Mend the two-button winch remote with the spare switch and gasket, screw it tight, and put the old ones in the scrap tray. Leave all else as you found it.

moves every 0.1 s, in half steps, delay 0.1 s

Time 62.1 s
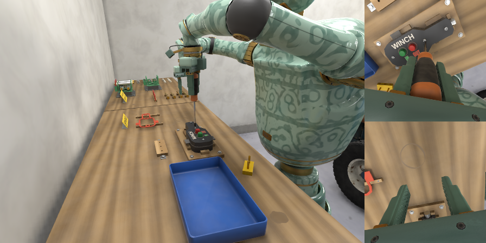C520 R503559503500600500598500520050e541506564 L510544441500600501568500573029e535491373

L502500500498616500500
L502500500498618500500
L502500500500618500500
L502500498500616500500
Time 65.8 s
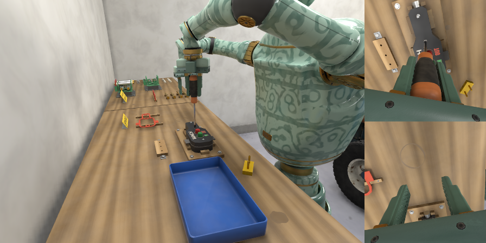C520 R503559503500600500598500520050e541506564 L510546441500600500600500492029e540478377

L500498500500380500500e512480511
L500498500502382500500e502496502
L500498500502382500500e499502494
L502498500502382500500e498502498
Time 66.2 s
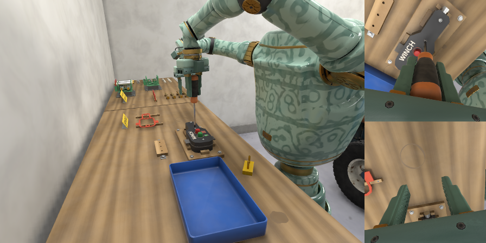C520 R503559503500600500598500520050e541506564 L510546441500600500570500572029e542475378

L502498500502382500500e498502498
L502498500502380500500e500498498
L500498500502380500500e498502498
L502496500502390500500e499502496
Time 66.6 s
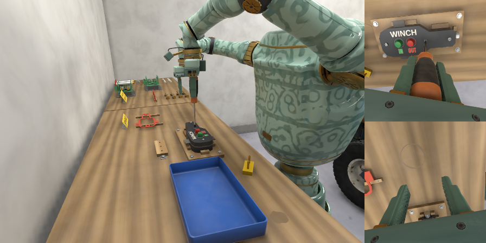C520 R503559503500600500598500520050e541506564 L510546441500600499490500599029e542475378

L500492502502436500500
L502486502502494500500
L502488500500554500500
L502496498500596500500
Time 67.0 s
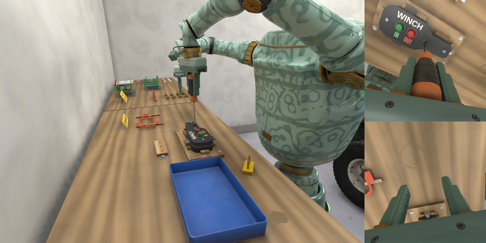C520 R503559503500600500598500520050e541506564 L510544441500600500460500592029e542476377

L500502498500614500500
L500500500500618500500
L502500500498618500500
L502500500498616500500
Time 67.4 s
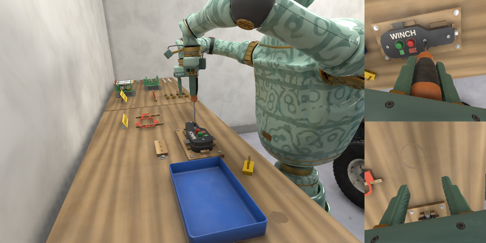C520 R503559503500600500598500520050e541506564 L510544441500600500541500591029e537486374

L502500500500616500500e480554496
L502500500500618498500
L502500498500618498500
L502500498500616500500
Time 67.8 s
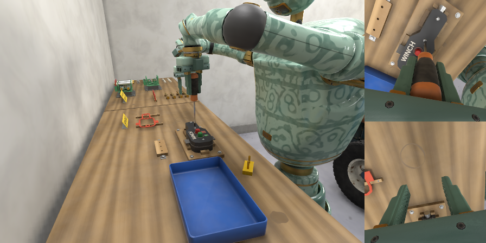C520 R503559503500600500598500520050e541506564 L510544441500600500596500528029e533498373

L502500500500616500500
L502500500500618500500
L502500500500618500500
L502500500500618500500
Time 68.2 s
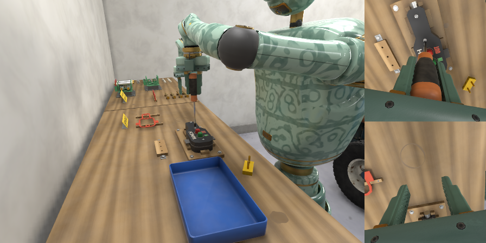C520 R503559503500600500598500520050e541506564 L510544441500600500584500445029e531507374

L502500500500616500500e496532509
L500500498500616500500e497514505
L502500498500618500500e500500498
L502498498500618500500e500498500
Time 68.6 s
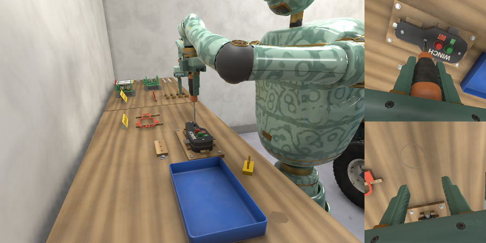C520 R503559503500600500598500520050e541506564 L510544441500600500513500401029e530511375

L502498500500616498500e500500500
L500500500500616498500e500500500
L498498500500618500500e500496498
L500498500500610500500e500502500
